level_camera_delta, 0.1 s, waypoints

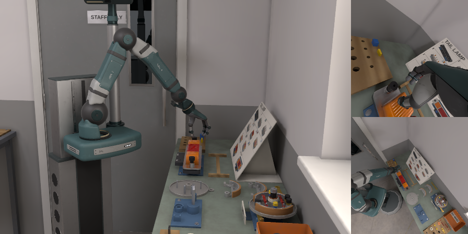R 115 528 1866, -1 100 0, 93 1 38, 46, tips 15 17 125, 24 77 125, 6 77 126. Base. Camera 627, 0 23 97, 100 -1 0

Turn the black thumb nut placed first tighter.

R499522522501497500499t500500500i500500500m500500500 B500500500
